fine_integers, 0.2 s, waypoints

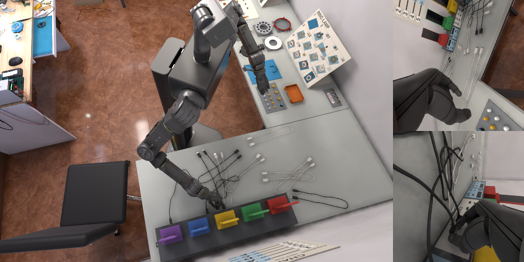R 334 -438 823, 45 -55 -71, 76 65 -2, 3, tips 15 29 103, 14 51 105, 5 38 53, -8 36 47, -18 35 43. L 334 258 968, 39 18 -90, -42 91 0, 16, tips 13 -19 105, 13 -59 105, 5 -36 62, -8 -34 55, -18 -33 50. Base. Camera 278 -554 2103, -16 34 -93, 91 40 -1
33440,-43785,82285,10021,21820,-4369,303,1520,2890,10290,1357,5141,10540,549,3766,5301,-810,3588,4747,-1805,3510,4307,33444,25801,96830,-5889,26414,1313,1573,1294,-1944,10484,1283,-5912,10538,518,-3641,6214,-823,-3388,5522,-1796,-3317,5012,0,0,0

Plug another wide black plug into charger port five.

33951,-44659,82235,9756,21955,-4515,0,1720,6037,8517,2042,1632,8499,542,3770,5422,-825,3603,4751,-1779,3514,4303,33540,25653,96809,-5921,26406,1342,1578,1298,-1947,10487,1247,-5866,10503,479,-3672,6172,-826,-3382,5515,-1779,-3318,4964,2,-14,10
